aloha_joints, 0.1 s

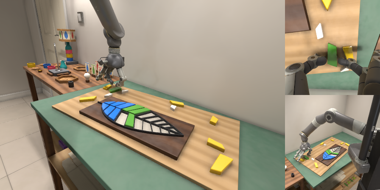R joints -54 70 -3 68 -9 50 -84, 470 529 50, 0 0 -100, -51 86 0, 31, tips 0 -29 158, 30 123 159, 0 26 160, -30 125 157. Torso joints 890. Base. Camera 356 -275 339, 31 87 -39, 95 -31 6
[-0.941, 1.221, -0.051, 1.184, -0.155, 0.864, -1.465, 0.20, 0.000, -0.029, 0.158, 0.030, 0.123, 0.159, 0.000, 0.026, 0.160, -0.030, 0.125, 0.157, 0.890, 0.000, 0.000, 0.000]

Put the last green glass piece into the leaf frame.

[-0.939, 1.249, -0.048, 1.168, -0.152, 0.848, -1.458, 0.20, 0.000, -0.029, 0.158, 0.030, 0.125, 0.157, 0.000, 0.025, 0.160, -0.030, 0.126, 0.157, 0.890, 0.000, 0.000, 0.000]
